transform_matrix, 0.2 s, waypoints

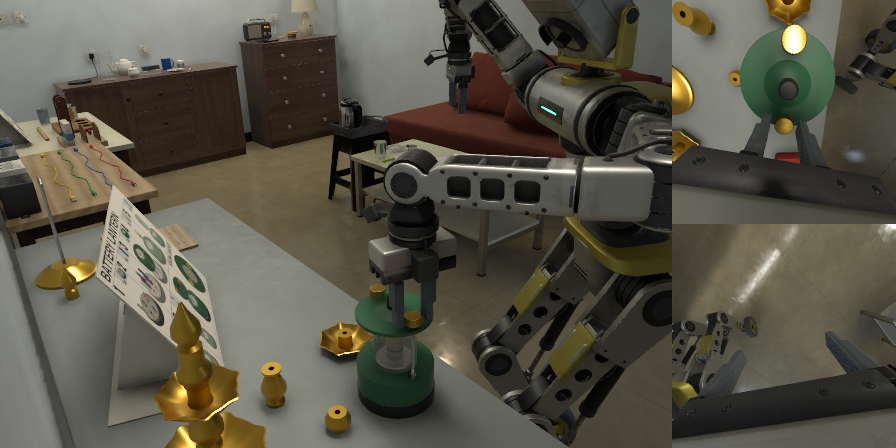R 159 -554 275, 0 0 -100, 0 -100 0, 110. L 436 376 179, 0 0 -100, -94 -33 0, 35. Base. Camera 536 1021 614, 0 -91 -41, -100 2 -6
right matrix: 1.000 0.000 0.002 0.159 0.000 -1.000 -0.001 -0.554 0.002 0.001 -1.000 0.275; gripper: 0.110
left matrix: 0.330 -0.944 -0.002 0.436 -0.944 -0.330 -0.002 0.376 0.002 0.003 -1.000 0.179; gripper: 0.035
base: 0.000 0.000 0.000

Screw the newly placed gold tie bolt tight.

right matrix: 1.000 0.000 0.002 0.159 0.000 -1.000 -0.001 -0.553 0.002 0.001 -1.000 0.276
left matrix: 0.752 -0.659 -0.001 0.436 -0.659 -0.752 -0.003 0.376 0.002 0.003 -1.000 0.179
